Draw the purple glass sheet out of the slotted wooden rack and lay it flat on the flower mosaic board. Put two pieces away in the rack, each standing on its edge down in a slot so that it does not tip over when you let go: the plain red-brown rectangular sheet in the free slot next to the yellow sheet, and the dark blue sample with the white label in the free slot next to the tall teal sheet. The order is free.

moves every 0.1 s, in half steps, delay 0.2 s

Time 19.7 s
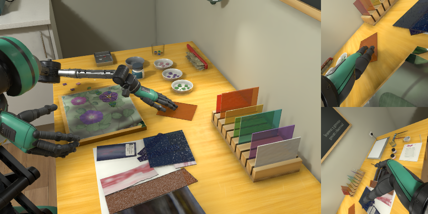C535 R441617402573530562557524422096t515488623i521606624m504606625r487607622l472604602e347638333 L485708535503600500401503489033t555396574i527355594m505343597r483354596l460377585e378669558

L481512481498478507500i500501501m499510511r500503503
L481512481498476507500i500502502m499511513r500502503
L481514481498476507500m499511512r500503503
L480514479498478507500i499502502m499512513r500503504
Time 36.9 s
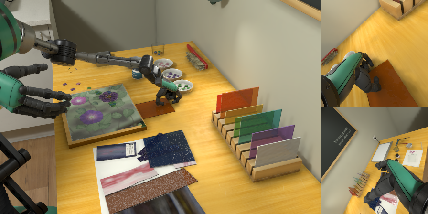C535 R441590402572530562557525422096t515488623i521606624m504606625r487607622l472604602e340611340 L503704548490599496407489466022t516479606i517427608m506456574r490460566l479461559e401642549

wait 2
L497500499
L495500497
L492500496
L491500497
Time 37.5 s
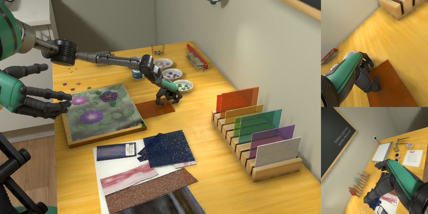C535 R441590403572530562557525422096t515488623i521606624m504606625r487607622l472604602e340611340 L503704547489599496407489466022t516479606i517427607m506456574r490460566l479461559e401642549

L489500497i500499501
L491500497
L491502497
R500500500 L491502497
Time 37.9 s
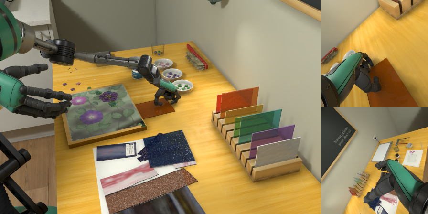C535 R441590403572530562557525422096t515488623i521606624m504606625r487607622l472604602e340611340 L501704547490599496407489466022t516479606i517427608m506456574r490460566l479461559e399642550

L488502496i500501500
L486502496i500503500
L500500500500500500500i500505499
L503500501i501507499
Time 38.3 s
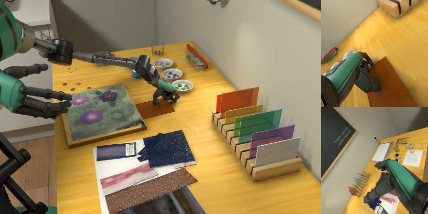C535 R441590403572530562557525422096t515488623i521606624m504606625r487607622l472604602e340611340 L499704546490599497407489466024t516479606i516423608m506456574r490460566l479461559e397642551

Li501507498
hold
Li501507498
hold
Li501508498
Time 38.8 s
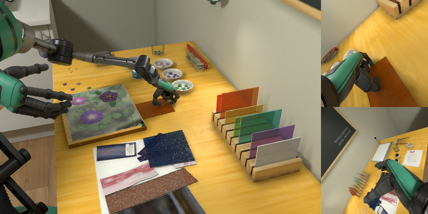C535 R441590403572530562557525422096t515488623i521606624m504606625r487607622l472604602e340611340 L500704546490599496407489466024t516479606i516424608m506456574r490460566l479461559e397642551

hold
Li501508498
L495500497i501508497
Li501509497
hold
L497498499
hold
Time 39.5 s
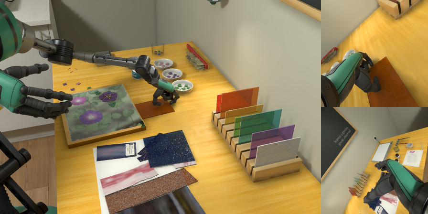C535 R441590403572530562557525422096t515488623i521606624m504606625r487607622l472604602e340611340 L500704546490599496406489466023t516479606i516426608m506456574r490460566l479461559e397642551

hold
hold
L496494499
L496486499
L495480497
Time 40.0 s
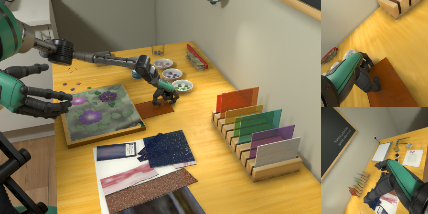C535 R441590403572530562557525422096t515488623i521606624m504606625r487607622l472604602e340611340 L500703546490599496406489466022t516479606i517428608m506456574r490460566l479461559e397642552

L493478498
L493474498
L491470499i501506498
L489470497501500496500
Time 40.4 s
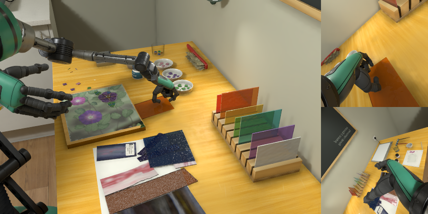C535 R441590403572530562557525422096t515488623i521606624m504606625r487607622l472604602e340611340 L499700546490599496406490466022t516479606i517428607m506456574r490460566l479461559e397641553

L488470496505500490500
L488476496505500490500
hold
Li500505499
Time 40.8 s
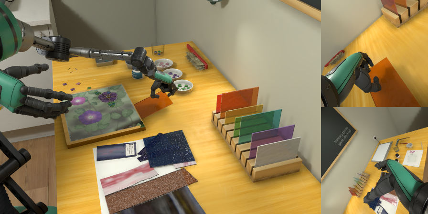C535 R441590403572530562557525422096t515488623i521606624m504606625r487607622l472604602e340611340 L498692546496600499406496466022t516479606i517428607m506456574r490460566l479461559e393640556

Li500504499
hold
L493494498501500496500
L486480496503498491500
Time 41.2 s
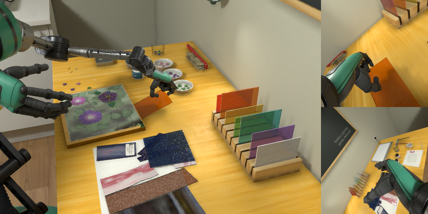C535 R441590403572530562557525422096t515488623i521606624m504606625r487607622l472604602e340611340 L498692546496600499406496466022t516479606i517428607m506456574r490460566l479461559e393640556

L481472494504498486500
L477472493505500484500i500504499
L477474493507500483500
L477476493508500485500i500504499
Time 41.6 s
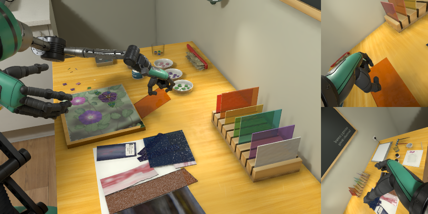C535 R441590403572530562557525422096t515488623i521606624m504606625r487607622l472604602e340611340 L496688545505600501406505466022t516479606i517428607m506456574r490460566l479461559e389641557

L476478491506500485500
L474478492506500485500
L474478492506498485500
L472480492505498484500
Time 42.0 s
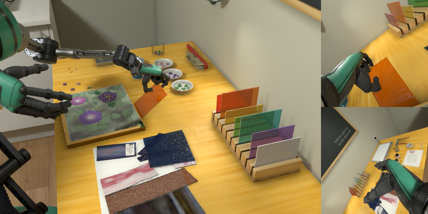C535 R441590403572530562557525422096t515488623i521606624m504606625r487607622l472604602e340611340 L492682543517598506408518467022t516479606i517427607m506456574r490460566l479461559e380643558

L472482490505500484500i500503500
L472482490506500485500
L472484490506500485500
L472484490505500484500
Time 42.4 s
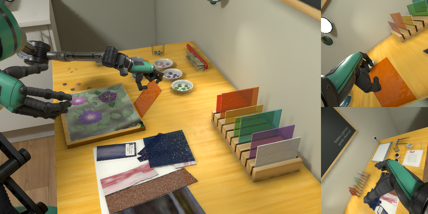C535 R441590403572530562557525422096t515488623i521606624m504606625r487607622l472604602e340611340 L486676541530595511411532467022t516479606i517428608m506456574r490460566l479461559e369647556

L479488492504500488500
hold
L497500499i500501500
hold
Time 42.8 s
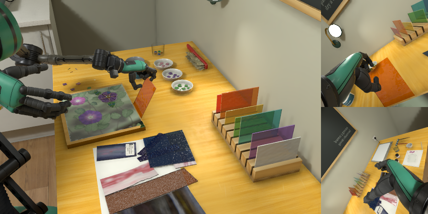C535 R441590403572530562557525422096t515488623i521606624m504606625r487607622l472604602e340611340 L482674540538592514414540469021t516479606i517429607m506456574r490460566l479461559e363649555

Li500499500
L491498497503500495500
L479494492504500488500
L469492489505500484500i500499500
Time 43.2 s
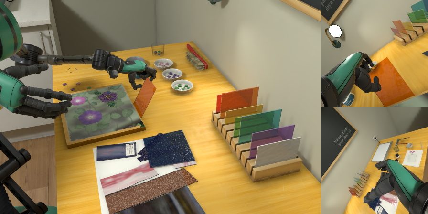C535 R441590403572530562557525422096t515488623i521606624m504606625r487607622l472604602e340611340 L482674540538591514414541469022t516479606i517429608m506456574r490460566l479461559e362649555

L466492488507500483500
L466494488507500483500
L469498489505500484500
L469502489505500484500
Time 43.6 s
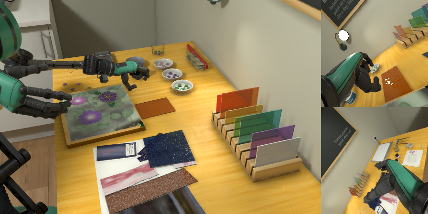C535 R441590403572530562557525422096t515488623i521606624m504606625r487607622l472604602e340611340 L476672538549586518419552471022t516479606i517428608m506456574r490460566l479461559e353651550

L469504489506498485500
L473504490504498486500
L477506493504500488500
L479508492505500490500
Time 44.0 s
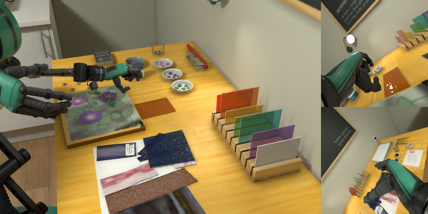C535 R441590403572530562557525422096t515488623i521606624m504606625r487607622l472604602e340611340 L469672535559578522427563473022t516479606i517428608m506456574r490460566l479461559e340654540

L481508494503500491500
L485508494502500493500
L488508496502500493500
L491506499
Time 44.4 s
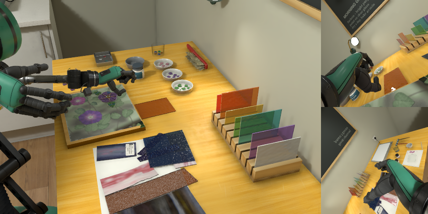C535 R441590403572530562557525422096t515488623i521606624m504606625r487607622l472604602e340611340 L465674534563574523431568475022t516479606i517428608m506456574r490460566l479461559e334655533

L496504499
hold
hold
hold
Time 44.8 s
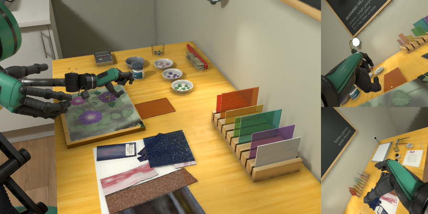C535 R441590403572530562557525422096t515488623i521606624m504606625r487607622l472604602e340611340 L464675533565572524432569475022t516479606i517428608m506456574r490460566l479461559e331656528

L505500503499500503500e509496520
L515504506498500507500e523492543
L535514511494500519500
L557524519489500531500
L571528523485502539500
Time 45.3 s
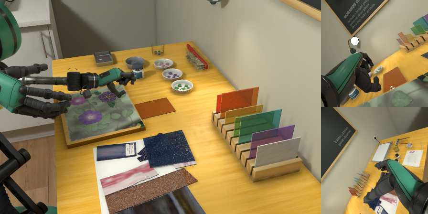C535 R441590402572530562557525422096t515488623i521606624m504606625r487607622l472604602e340611340 L466676534562575523430566474022t516479606i517428608m506456574r490460566l479461559e334655533

L576530525485502543500
L577530527485502545500
L578530525484500546500
L578530525483500544500e629456533
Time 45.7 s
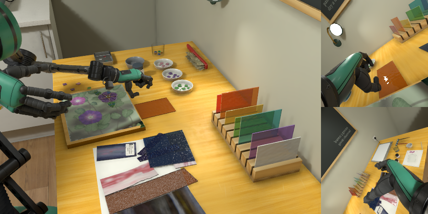C535 R441590403572530562557525422096t515488623i521606624m504606625r487607622l472604602e340611340 L481683539538591514414541469022t516479606i517428608m506456574r490460566l479461559e356652550

L578530527485502543500
L574530526484502541500
L566528522486500534500
L546528516490500522500
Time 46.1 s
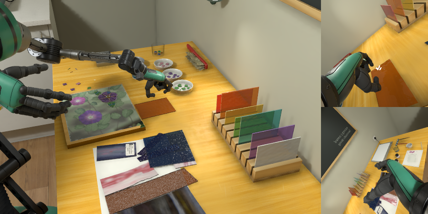C535 R441590403573530562557525422096t515488623i521606624m504606625r487607622l472604602e340611340 L498691546502600502406502466022t516479606i517428608m506456574r490460566l479461559e391640556

L523526507496500512500
L506528500497500505500
L499530498
L497528499
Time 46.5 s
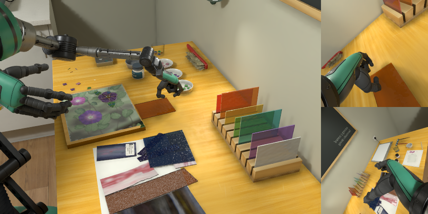C535 R441590403572530562557525422096t515488623i521606624m504606625r487607622l472604602e340611340 L504697548490599497406489466022t516479606i517428608m506456574r490460566l479461559e402638552

L499522496
L499516498
hold
L500502500
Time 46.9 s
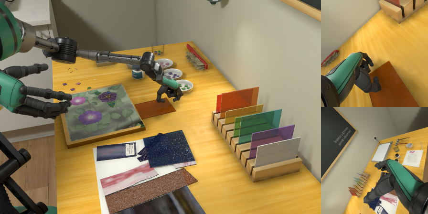C535 R441590403572530562557525422096t515488623i521606624m504606625r487607622l472604602e340611340 L504702548490599497406489466022t516479606i517428608m506456574r490460566l479461559e402640550

hold
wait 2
L500502500
L500506500
L499510498
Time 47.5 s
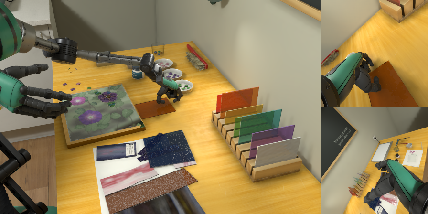C535 R441590403572530562557525422096t515488623i521606624m504606625r487607622l472604602e340611340 L504703548490599497406489466022t516479606i517428608m506456574r490460566l479461559e402640550

L500512500
L500512500
L498512501
L500498500
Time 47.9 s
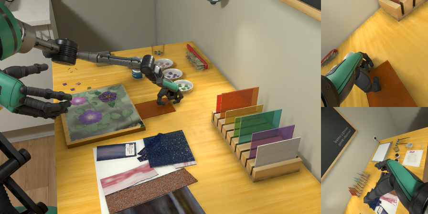C535 R441590403572530562557525422096t515488623i521606624m504606625r487607622l472604602e340611340 L504704548490599497406490466022t516479606i517429607m506456574r490460566l479461559e402641549

L498498501i499498502
hold
Li500499500
hold
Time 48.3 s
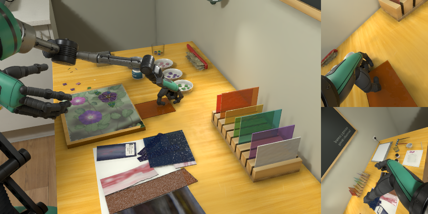C535 R441590403572530562557525422096t515488623i521606624m504606625r487607622l472604602e340611340 L504704548490599497406490466022t516479606i517428607m506456574r490460566l479461559e402641549

Li500499500
L498500501
L493500498
L491502497
L488502496
L488502496
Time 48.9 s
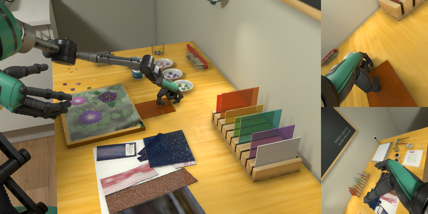C535 R441590403572530562557525422096t515488623i521606624m504606625r487607622l472604602e340611340 L504704548490599497406490466023t516479606i517427607m506456574r490460566l479461559e401641550

L488500496
L488502496i499500501
L489502497
L488502496i500501501
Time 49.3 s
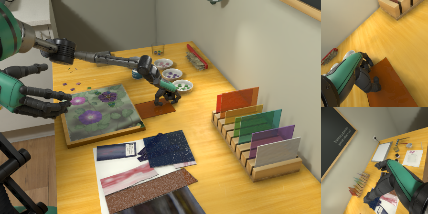C535 R441590403572530562557525422096t515488623i521606624m504606625r487607622l472604602e340611340 L501704547490599497406490466023t516479606i517427607m506456574r490460566l479461559e399641551

L488502496
L488502496
L486502496
L486504496i500504500
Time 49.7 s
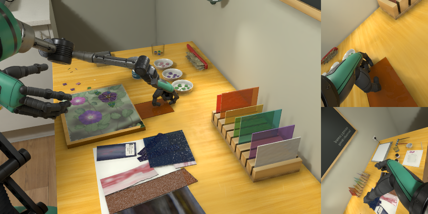C535 R441590403572530562557525422096t515488623i521606624m504606625r487607622l472604602e340611340 L499704546491600497406490466023t516479606i516425608m506456574r490460566l479461559e397641552

L503500501500500500500i500506500
Li501508499
Li501507499
Li501506498
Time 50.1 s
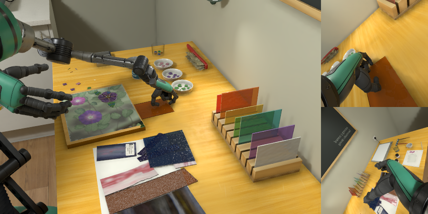C535 R441590403572530562557525422096t515488623i521606624m504606625r487607622l472604602e340611340 L499704546491600497406490466024t516479606i516425609m506456574r490460566l479461559e397641553

Li501507498
hold
Li501507498
hold
L495500497i501507497
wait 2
Li501507497
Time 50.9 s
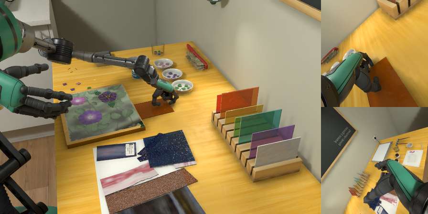C535 R441590403572530562557525422096t515488623i521606624m504606625r487607622l472604602e340611340 L499704546491600497406490466023t516479606i516426609m506456574r490460566l479461559e397641553

hold
hold
hold
L497494499
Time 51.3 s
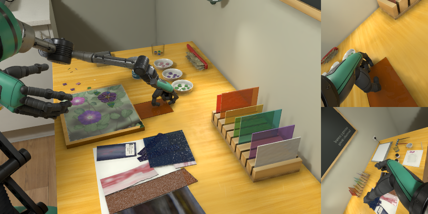C535 R441590403572530562557525422096t515488623i521606624m504606625r487607622l472604602e340611340 L499704546491600497406490466022t516479606i517427607m506456574r490460566l479461559e396641553

L495490497
L493488498
L493486498i500506499
L493482498
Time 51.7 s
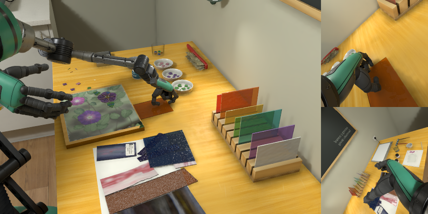C535 R441590403572530562557525422096t515488623i521606624m504606625r487607622l472604602e340611340 L499702546491600497406490466022t516479606i517428607m506456574r490460566l479461559e396641553

L491478497
L488476496
L488476496501500497500i501506498
L486476496502500493500
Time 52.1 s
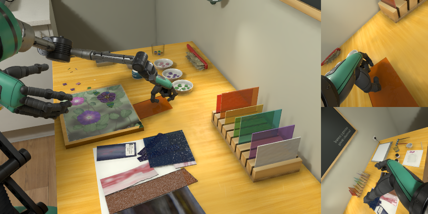C535 R441590403572530562557525422096t515488623i521606624m504606625r487607622l472604602e340611340 L497698545491600497406491466022t516479606i516427608m506456574r490460566l479461559e395640555

L484476495503500491500
L484478495504500488500
L484478495504500488500
L483480493506500487500
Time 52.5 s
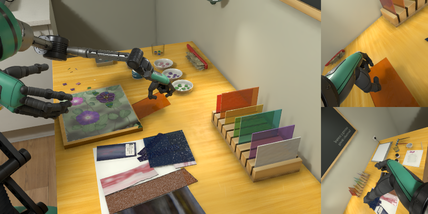C535 R441590403572530562557525422096t515488623i521606624m504606625r487607622l472604602e340611340 L496693545498600499406498466022t516479606i517427608m506456574r490460566l479461559e390640557

L483480493506500487500
L481482494504500488500
L481482494504500486500
L481482494504500486500
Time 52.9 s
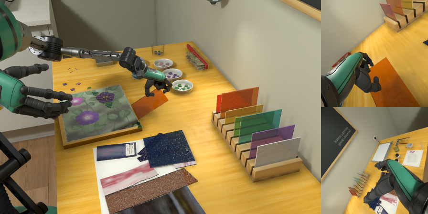C535 R441590403572530562557525422096t515488623i521606624m504606625r487607622l472604602e340611340 L494688544507600503406508467022t516479606i517427607m506456574r490460566l479461559e385641558

L479484494504500488500
L479484494504498488500
L479486492504498488500
L479486492504500488500i500506499
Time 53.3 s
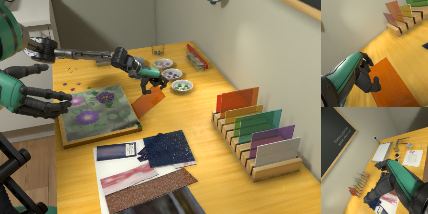C535 R441590403572530562557525422096t515488623i521606624m504606625r487607622l472604602e340611340 L490683542519598507408520467022t516479606i517427607m506456574r490460566l479461559e377643558

L477488493504500488500
L477488493506500487500
L477488495506500487500
L477490493504500486500
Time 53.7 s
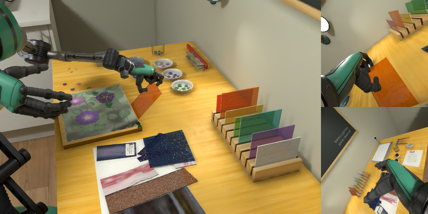C535 R441590403572530562557525422096t515488623i521606624m504606625r487607622l472604602e340611340 L487679541528595511410530468022t516479606i516427608m506456574r490460566l479461559e370646557

L477492493504500486500
L477492493504498488500
L477492493504498488500
L477494493504500488500i500505499
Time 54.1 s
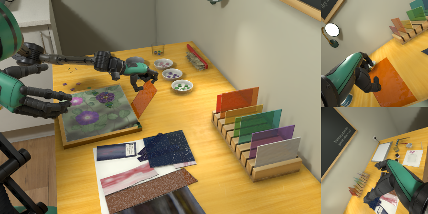C535 R441590403572530562557525422096t515488623i521606624m504606625r487607622l472604602e340611340 L483676540537592514413540469022t516479606i517428608m506456574r490460566l479461559e364648556

L477494493504500488500i500504499
L477494493504500486500
L476494491504500486500i500503499
L474496492504500488500
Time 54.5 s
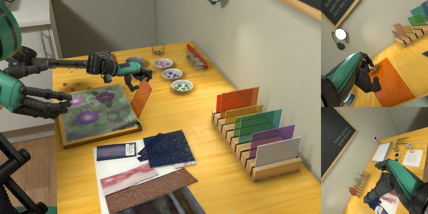C535 R441590403572530562557525422096t515488623i521606624m504606625r487607622l472604602e340611340 L478673538547586517419550471021t516479606i517429607m506456574r490460566l479461559e355650551

L476496491506500487500
L476496491506500485500i499501500
L476498491504500486500
L477498493504498486500i499500500
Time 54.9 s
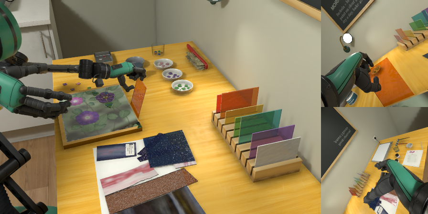C535 R441590403572530562557525422096t515488623i521606624m504606625r487607622l472604602e340611340 L474672537555581520423558473021t516479606i517430607m506456574r490460566l479461559e348652548

L477498493504498486500i499500500
L476498491506500485500i499499500
L476500491506500487500i499498501
L479502492504500488500
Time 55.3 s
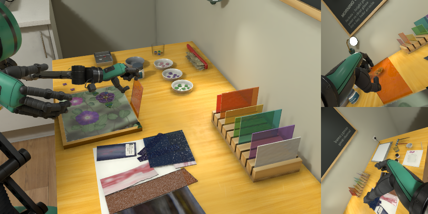C535 R441590403572530562557525422096t515488623i521606624m504606625r487607622l472604602e340611340 L469671535562575523430566474021t516479606i517429607m506456574r490460566l479461559e339654539

L483504493503500491500i500499500
L485506494502500493500
L488508496502500493500
L491508497503500495500
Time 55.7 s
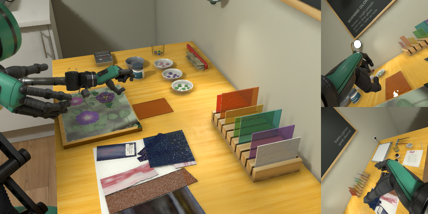C535 R441590403572530562557525422096t515488623i521606624m504606625r487607622l472604602e340611340 L464672533568569525435573477022t516479606i517428607m506456574r490460566l479461559e331656527

L493506498501500497500
hold
hold
hold
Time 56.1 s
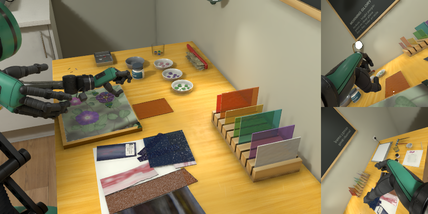C535 R441590403572530562557525422096t515488623i521606624m504606625r487607622l472604602e340611340 L463673533570567526437575478022t516479606i517428607m506456574r490460566l479461559e329657523

Lm500502502
Lm499498507
Lm499498507
Lm499497507
Lm500497507
